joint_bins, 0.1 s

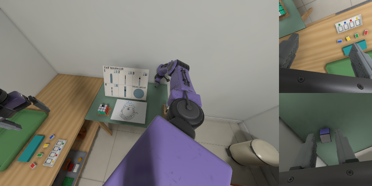R joints 88 66 22 44 -7 -53 -48, 392 -707 794, 10 2 -100, -18 98 0, 36. L joints 148 -5 17 81 17 -79 42, 552 111 1152, 0 0 -100, 0 100 0, 94. Torso joints 822. Base. Head -50 52. Camera 99 -58 1530, 39 -47 -79, -77 -64 0

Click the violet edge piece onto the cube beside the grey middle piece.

126 127 129 126 129 127 128 98 127 128 128 127 128 128 128 255 128 128 128 128 128 128
